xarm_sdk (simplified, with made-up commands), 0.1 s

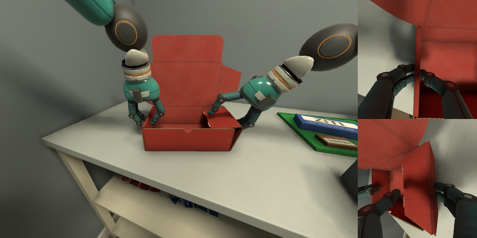R 524 -136 897, 35 54 -77, -1 -82 -57, 70, tips 0 -44 146, 12 43 147, -12 45 146. L 531 94 883, 27 0 -96, -2 -100 0, 3, tips 0 10 144, 12 -10 146, -12 -10 146. Base. Head 0 28. Camera 198 0 1067, 88 0 -47, 0 -100 0
right.set_servo_cartesian([523.7, -136.3, 896.9, -143.3, -16.4, -12.4])
right.set_gripper_position(473)
right.move_thumb(0.0, -43.6, 145.6)
right.move_index(11.5, 42.7, 146.5)
right.move_middle(-11.5, 44.6, 146.2)
left.set_servo_cartesian([531.3, 94.4, 883.2, -179.8, -15.9, -0.9])
left.set_gripper_position(19)
left.move_thumb(0.0, 9.7, 144.4)
left.move_index(11.5, -10.3, 145.9)
left.move_middle(-11.5, -10.1, 145.7)
base.move(0.0, 0.0, 0.0)
head.move(0.1, 27.9)

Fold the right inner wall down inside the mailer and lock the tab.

right.set_servo_cartesian([523.7, -129.8, 896.3, -139.7, -15.6, -13.3])
right.set_gripper_position(462)
right.move_thumb(0.0, -44.1, 145.5)
right.move_index(11.5, 41.7, 146.5)
right.move_middle(-11.5, 40.6, 147.2)
left.set_servo_cartesian([531.1, 94.5, 877.4, -179.9, -15.6, -1.0])
left.set_gripper_position(0)
left.move_thumb(0.0, -20.8, 124.8)
left.move_index(11.5, 15.5, 132.2)
left.move_middle(-11.5, 13.7, 133.0)
